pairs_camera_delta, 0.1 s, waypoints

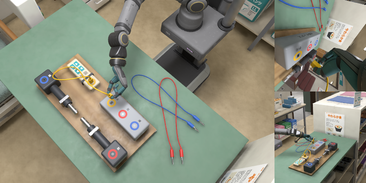R -104 14 911, -61 78 17, 75 63 -21, 4, tips 15 28 104, 13 50 105, 6 38 52. Base. Camera 996, 1 -39 -92

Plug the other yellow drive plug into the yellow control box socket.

position x=+0 y=+3 z=+4 rotation rx=-4.8 ry=-7.9 rz=+1.1 grip=-4 thumb thumb_x=+0 thumb_y=+8 thumb_z=-2 index index_x=+1 index_y=-7 index_z=-2 middle middle_x=+0 middle_y=+0 middle_z=+0 | base forward=+1 left=+1 turn_left=+0.0
